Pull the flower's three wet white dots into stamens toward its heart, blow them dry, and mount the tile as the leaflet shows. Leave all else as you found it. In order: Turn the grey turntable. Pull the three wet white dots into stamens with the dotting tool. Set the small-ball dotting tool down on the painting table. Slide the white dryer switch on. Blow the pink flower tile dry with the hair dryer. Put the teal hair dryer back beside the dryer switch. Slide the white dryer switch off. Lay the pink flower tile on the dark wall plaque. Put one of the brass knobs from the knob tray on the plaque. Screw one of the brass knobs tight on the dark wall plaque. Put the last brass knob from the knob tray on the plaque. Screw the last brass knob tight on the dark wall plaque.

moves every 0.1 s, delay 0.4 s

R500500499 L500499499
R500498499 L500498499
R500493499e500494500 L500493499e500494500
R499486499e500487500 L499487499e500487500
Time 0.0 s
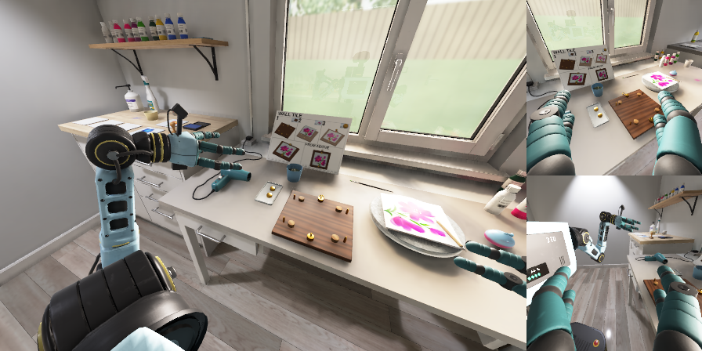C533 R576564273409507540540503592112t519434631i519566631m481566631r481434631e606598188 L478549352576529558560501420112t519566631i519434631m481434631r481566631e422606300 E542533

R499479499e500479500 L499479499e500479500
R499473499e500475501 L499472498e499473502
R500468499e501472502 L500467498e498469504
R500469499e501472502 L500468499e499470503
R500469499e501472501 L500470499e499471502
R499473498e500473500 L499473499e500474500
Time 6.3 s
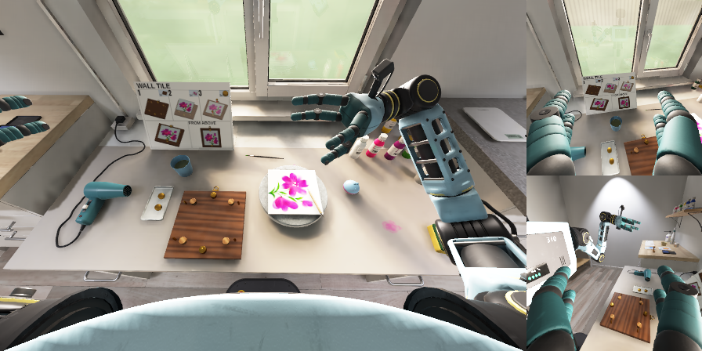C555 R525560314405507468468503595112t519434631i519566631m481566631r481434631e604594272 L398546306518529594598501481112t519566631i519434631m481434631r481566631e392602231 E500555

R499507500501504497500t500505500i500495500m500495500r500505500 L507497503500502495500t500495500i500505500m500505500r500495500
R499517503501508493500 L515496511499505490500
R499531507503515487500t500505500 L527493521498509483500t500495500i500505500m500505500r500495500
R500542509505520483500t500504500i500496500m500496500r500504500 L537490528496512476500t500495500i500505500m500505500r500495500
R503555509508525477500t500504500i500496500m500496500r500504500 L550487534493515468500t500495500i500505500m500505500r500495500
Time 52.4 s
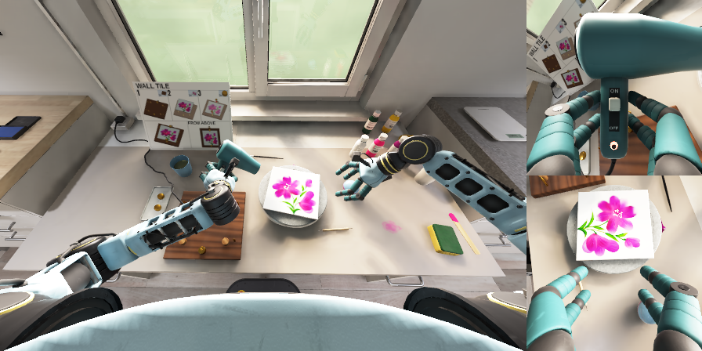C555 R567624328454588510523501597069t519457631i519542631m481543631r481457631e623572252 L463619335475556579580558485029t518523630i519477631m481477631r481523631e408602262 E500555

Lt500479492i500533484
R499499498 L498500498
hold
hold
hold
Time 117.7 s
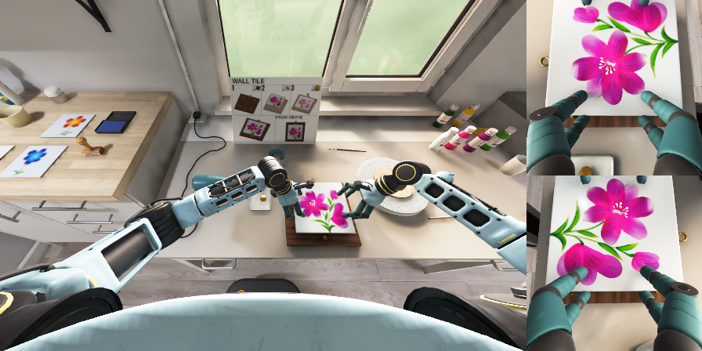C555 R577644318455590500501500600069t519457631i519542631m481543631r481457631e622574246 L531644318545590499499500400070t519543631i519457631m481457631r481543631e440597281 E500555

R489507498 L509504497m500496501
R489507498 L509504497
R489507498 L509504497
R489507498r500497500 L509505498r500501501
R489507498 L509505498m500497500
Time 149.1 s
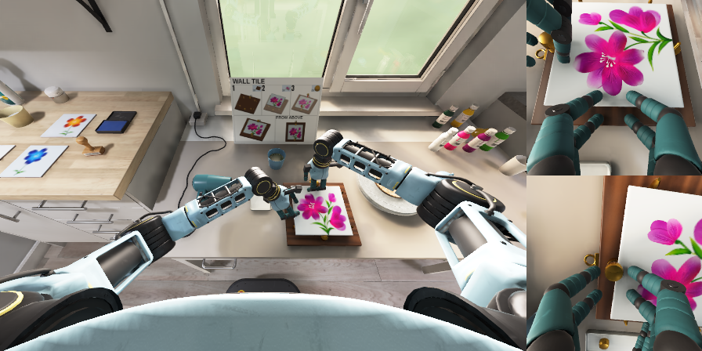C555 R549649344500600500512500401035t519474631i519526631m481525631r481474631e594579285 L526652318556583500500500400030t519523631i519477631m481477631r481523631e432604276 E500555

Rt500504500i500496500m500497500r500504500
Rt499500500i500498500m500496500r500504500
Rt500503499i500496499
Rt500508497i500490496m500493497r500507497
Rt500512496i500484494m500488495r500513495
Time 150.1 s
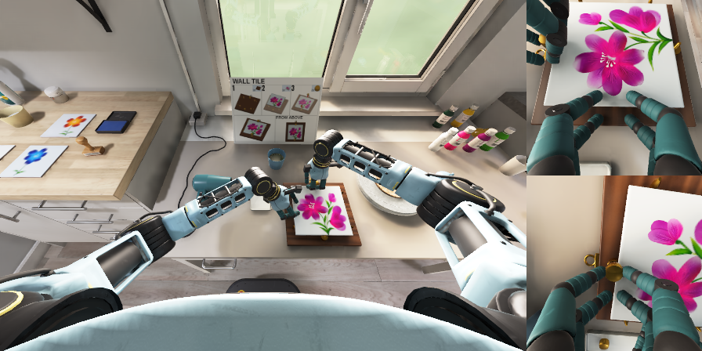C555 R549649344500600500512500401018t519483631i519518631m481509628r481492628e594579285 L526652318556583500500500400030t519523631i519477631m481477631r481523631e432604276 E500555

R502499509500561500500
R504499510500568500500
R506499509500570500500e494504501 Lm500491502
R508499508500571500500e496503500
R510499506500571499500
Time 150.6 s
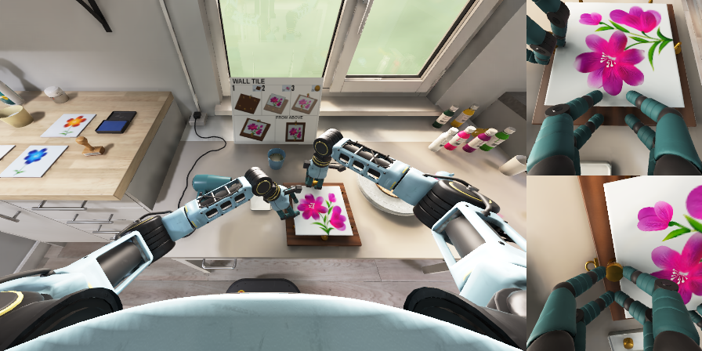C555 R549649346500600500475500403018t519483631i519517631m481507627r481494627e593580285 L526652319556583500500500400030t519523631i519477631m481477631r481524631e432604276 E500555

R511499504500571499500
R511499502500571499500 Lr500504502
R511499500500571500500 Lm500491502
R511499497501571500500
R511499495500571500500 Lr500504501
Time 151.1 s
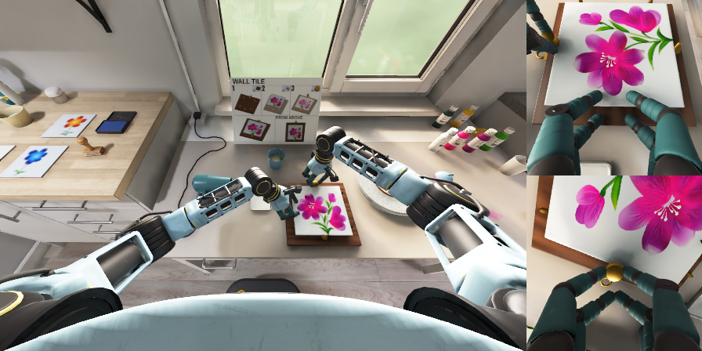C555 R552649349500600500405500470018t519484631i519518631m481507627r481494627e591583285 L526652319556583500500500400030t519523631i519477631m481477631r481524631e432604276 E500555

R509499493500571500500
R508499492500571500500e505508490
R506499490500571499500e505508490
R504499489500571499500
R501499489500571500500
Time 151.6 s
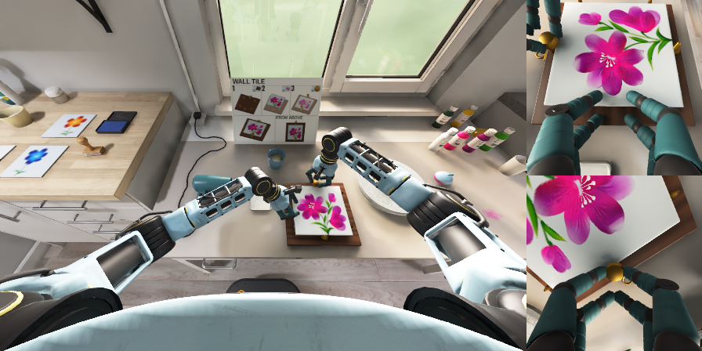C555 R556649348500600500425500566018t519484631i519518631m481507627r481494627e592586282 L526652319556583500500500400030t519523631i519477631m481477631r481523631e432604276 E500555

R499499489500571500500
R497499489500571500500t500510497i499483494r500503499 Lm500492501
R495499490500571500500
R493499491500571500500
R491499493500571500500i499485494m500497499
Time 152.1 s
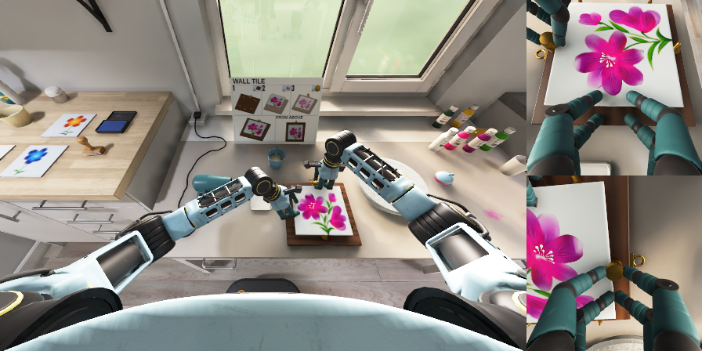C555 R558649344500600500517500599018t519483631i519518631m481507627r481494627e594590277 L526652319556583500500500400030t519523631i519477631m481477631r481523631e432604276 E500555

R490499495500571500500t500510496m500498499r500503499e485514495
R489499498500571499500i499487495m500499500r500502500e482513497
R490499500500564499500i499487495
R492499501500551499500t500509497i499487495
R495499501500534500500i499487495r500502499
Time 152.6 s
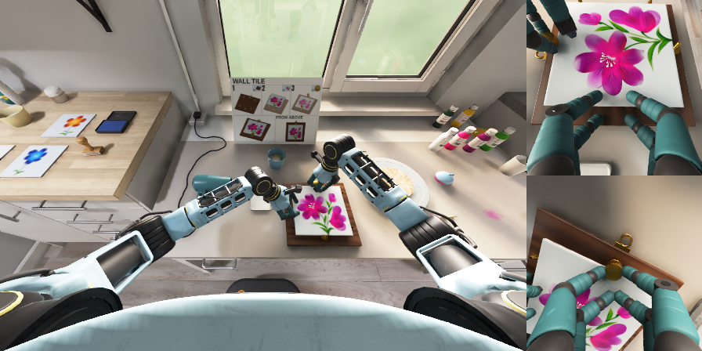C555 R555649340500600500593500537018t519483631i519517631m481507627r481493627e590597272 L526652318556583500500500400030t519523631i519477631m481477631r481523631e432604276 E500555

R498499500500518500500t500510497i499487495
hold
hold
Lm500493502
hold
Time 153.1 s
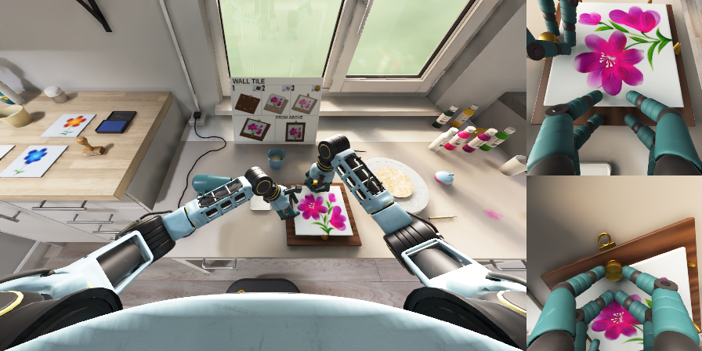C555 R552649340500600500592500462018t519482631i519517631m481507628r481493628e584601271 L526652318556583500500500400030t519523631i519477631m481477631r481523631e432604276 E500555

Rt500507498i499491497m500499500r500501500
R501499499501496500500t500502499i500497499
R502499499501488500500t500499500i500501500m500501500r500499500
R505498499500469500500t500497500i500503500m500503500r500497500
R508498499500450500500t500496500i500505500m500505500r500495500
R510499499500436500500t500492500i500509500m500513502r500486502
R511499500500431500500t500495500i500506500m500514503r500486503e521483505
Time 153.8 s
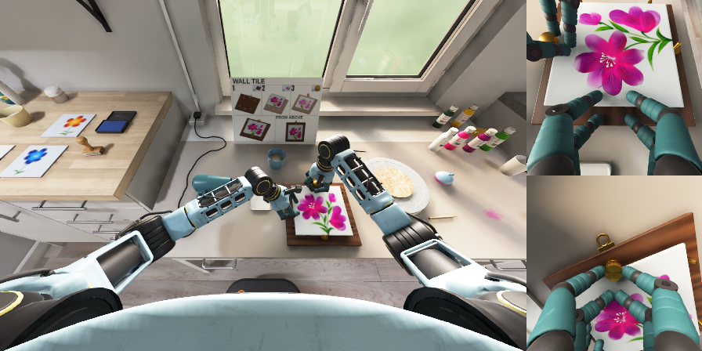C555 R552649340500600500592500460020t519481631i519518631m481508628r481493628e583602271 L526652318556583500500500400030t519523631i519477631m481477631r481523631e432604276 E500555

R510499503500430500500r500488502e519482507
R510499506500430500500m500507501r500493501
R508500508500429500500
R507500509499429500500t500501500 Lr500503501
R504499510499429501500r500498501
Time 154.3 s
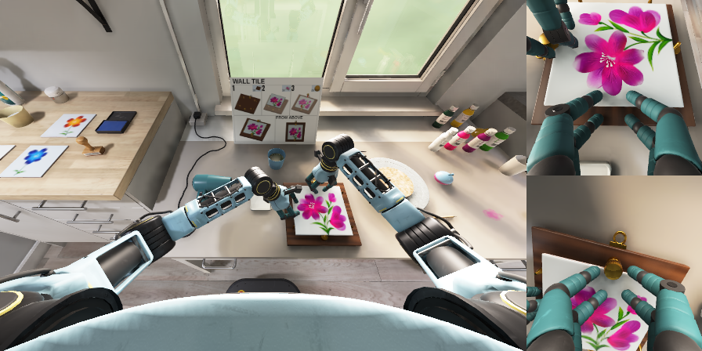C555 R555649340500600500594500535036t519474632i519525631m481520630r481480630e589598272 L526652319556583500500500400030t519523631i519477631m481477631r481523631e432604276 E500555

R503499511499429500500
R500499511500429501500m500501500r500499500
R497500511500429500500
R495500510500430500500
R493500509500430500500
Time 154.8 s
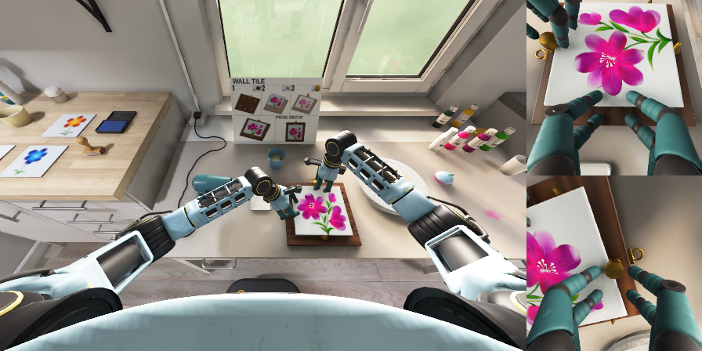C555 R558648344500600500519500598035t519475632i519526631m481525631r481475631e594591276 L526652319556583500500500400030t519523631i519477631m481477631r481523631e432604276 E500555

R491499508500429501500
R490499506500429501500
R489499504500429500500e497490510
R488500501500429500500e498490509
R488500499500429500500 Lm500494502
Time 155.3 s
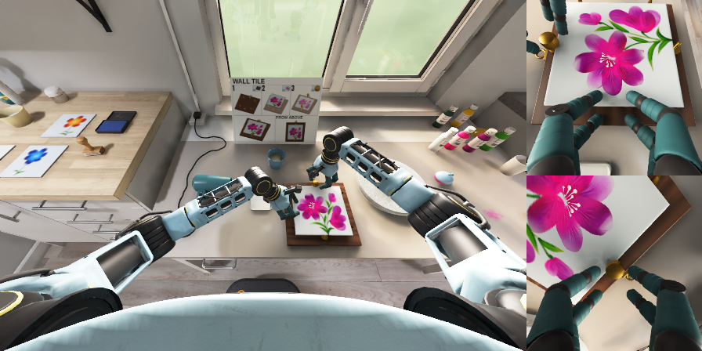C555 R557649348500600500426500568035t519475632i519526631m481526631r481475631e593587281 L526652319556583500500500400030t519523631i519477631m481477631r481523631e432604276 E500555

R488500496500429500500
R490500494500430500500
R491499493500430500500
R493500491500430500500
R495500490500429500500
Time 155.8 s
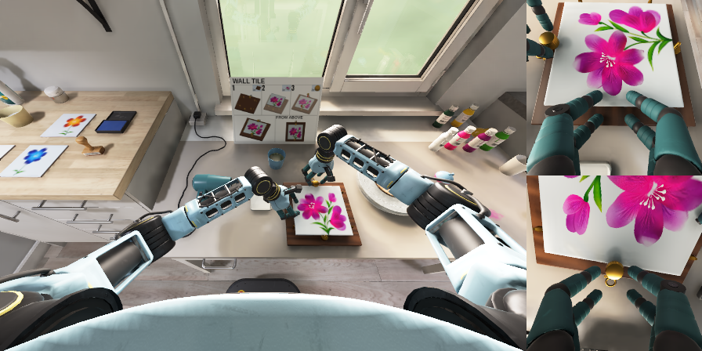C555 R552648349500600500404500472035t519475632i519526631m481526631r481475631e592583285 L526651319556583500500500400030t519523631i519477631m481477631r481523631e432604276 E500555

R498500489500429501500
R500500488499431500500
R501501490499443500500
R501500493500458500500
R501500496500476500500
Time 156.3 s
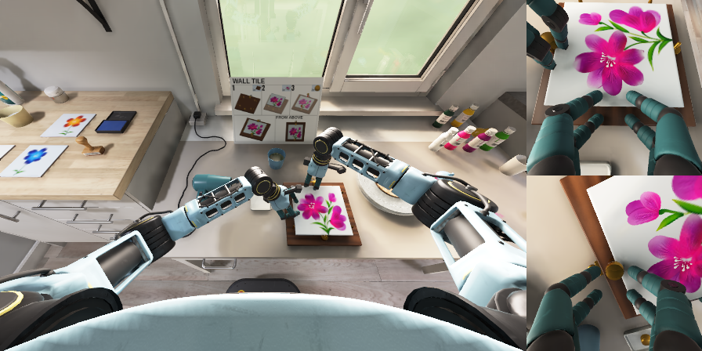C555 R549648346500600500474500403035t519475632i519526631m481526631r481475631e593580285 L526651319556583500500500400030t519523631i519477631m481477631r481523631e432604276 E500555

hold
Lr500502501
hold
hold
R499500500t500506499i500489499m500489500r500511500
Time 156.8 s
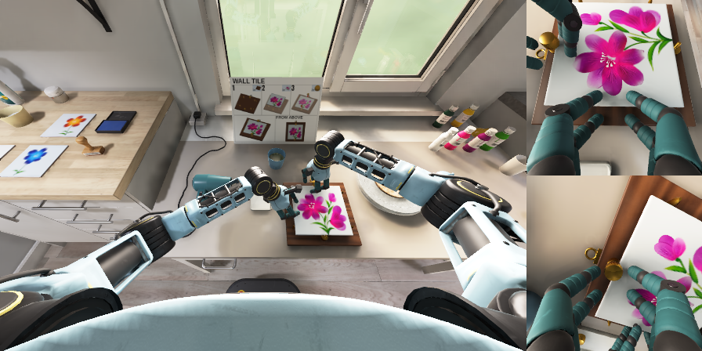C555 R549648343500600500540500408035t519475632i519526631m481526631r481475631e596578284 L526651319556583500500500400030t519523631i519477631m481477631r481523631e432604276 E500555

R499501501500502500500i500489499
R499501502500510500500t500506500i500495500m500494500r500505500
R498501503500521500500t500504500i500495500m500496500r500504500e496499503
R498500506500540500500t500504500i500501500
R498500509500557500500t500503499i500494498m500495498r500506498
R500500511500568500500t500506497i500487495m500490496r500511496
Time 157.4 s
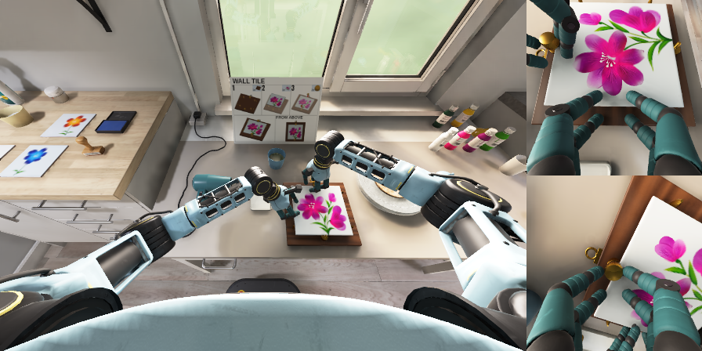C555 R549649343500600500540500408023t519480631i519518631m481517631r481483631e596578284 L526651319556583500500500400030t519523631i519477631m481477631r481523631e432604276 E500555

R502500511500572500500t500509496i500481493m500486494r500515494
R505499511500573500500i500483493r500511495
R507499509501573500500t500509497i500482493m500492497r500507497
R509499508501573500500
R511499506500573499500
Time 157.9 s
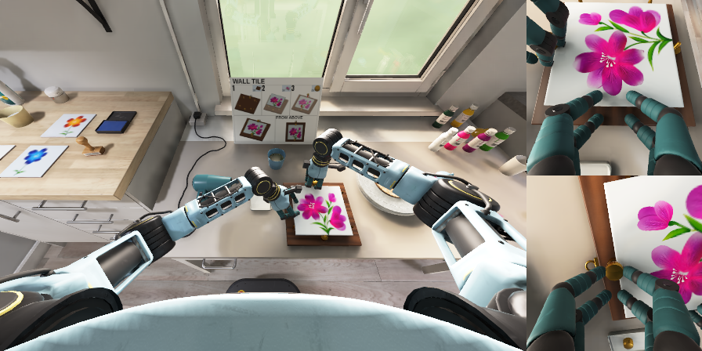C555 R549649346500600500474500404020t519482630i519518631m481510629r481491629e593580285 L526652319556583500500500400030t519523631i519477631m481477631r481523631e432604276 E500555

R512499503500574500500
R512499501500574499500e502504496
R512499498500574500500
R511499496500573500500
R510499493500573500500
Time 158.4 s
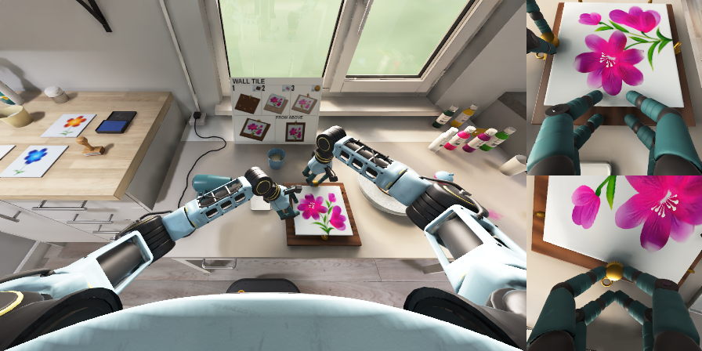C555 R552649349500600500403500475019t519483630i519518631m481506627r481494628e591583285 L526652319556583500500500400030t519523631i519477631m481477631r481523631e432604276 E500555

R509499491500573500500
R507498490500573500500
R505499489500573500500
R502499488499574500500
R499499487499574500500
